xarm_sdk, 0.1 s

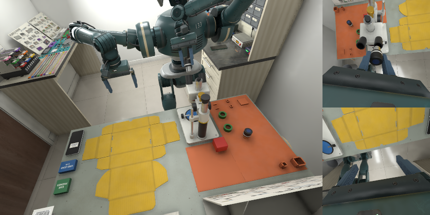R 320 -358 246, 0 0 -100, 0 -100 0, 110. L 286 -41 279, 52 2 -86, -29 -94 -19, 32. Base. Camera 897 -208 667, -69 0 -73, 15 98 -14
right.set_servo_cartesian([319.7, -358.4, 245.9, 180.0, 0.0, 0.0])
right.set_gripper_position(850)
left.set_servo_cartesian([285.6, -41.3, 278.9, -167.4, -28.6, -23.1])
left.set_gripper_position(245)
base.move(0.0, 0.0, 0.0)

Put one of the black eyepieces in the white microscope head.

right.set_servo_cartesian([319.9, -358.1, 245.9, 180.0, 0.0, 0.0])
left.set_servo_cartesian([291.0, -44.6, 273.9, -167.5, -29.0, -23.0])
left.set_gripper_position(3)
